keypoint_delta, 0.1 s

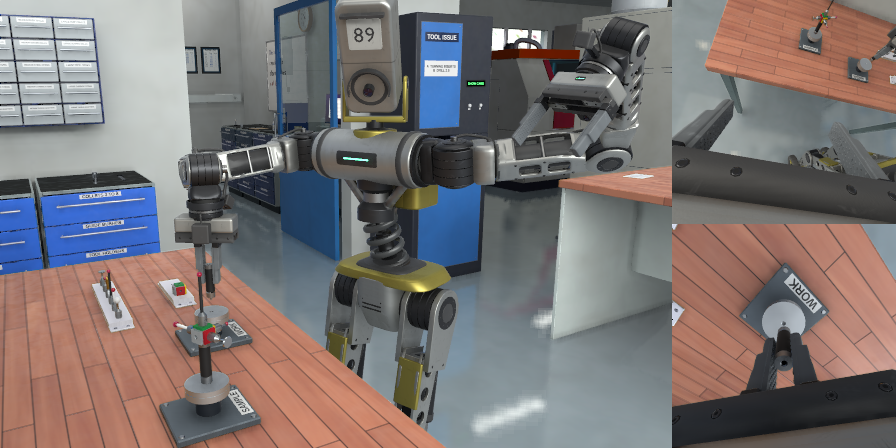R -250 355 1065, -1 100 0, 100 1 -6, 16. L 330 86 905, -62 74 -27, -46 -6 89, 110. Base. Camera 486, 0 23 97, 100 1 0

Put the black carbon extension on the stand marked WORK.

R499503500505499500496499501 L500500500 B500500500
